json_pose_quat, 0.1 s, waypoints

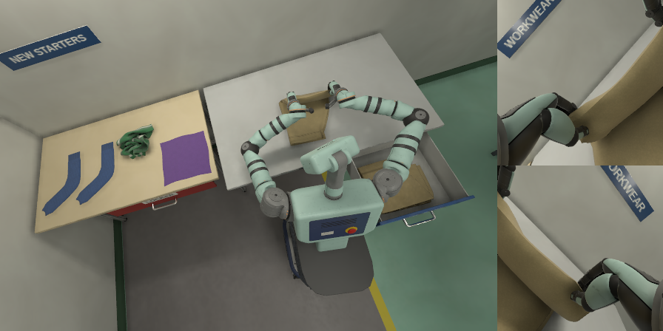R 696 -158 903, 38 1 -92, 92 2 38, 2, tips 12 36 102, 14 50 105, 4 50 104. L 689 48 893, 38 2 -93, -92 -5 -38, 0, tips 11 -36 102, 18 -49 105, 4 -49 105. Base. Camera -90 229 1986, 38 8 -92, -13 -98 -14
{"right": {"position": [0.696, -0.158, 0.903], "rotation": [0.136, 0.686, 0.702, 0.138], "gripper": 0.002, "thumb": [0.012, 0.036, 0.102], "index": [0.014, 0.050, 0.105], "middle": [0.004, 0.050, 0.104]}, "left": {"position": [0.689, 0.048, 0.893], "rotation": [0.142, -0.714, 0.673, -0.132], "gripper": 0.000, "thumb": [0.011, -0.036, 0.102], "index": [0.018, -0.049, 0.105], "middle": [0.004, -0.049, 0.105]}, "base": [0.000, 0.000, 0.000]}

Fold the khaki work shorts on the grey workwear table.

{"right": {"position": [0.699, -0.158, 0.900], "rotation": [0.135, 0.686, 0.702, 0.137], "gripper": 0.000, "thumb": [0.016, 0.060, 0.089], "index": [0.016, 0.032, 0.097], "middle": [0.004, 0.042, 0.100]}, "left": {"position": [0.693, 0.049, 0.890], "rotation": [0.140, -0.714, 0.673, -0.130], "thumb": [0.016, -0.059, 0.090], "index": [0.016, -0.030, 0.097], "middle": [0.004, -0.038, 0.100]}, "base": [-0.009, -0.001, 0.000]}
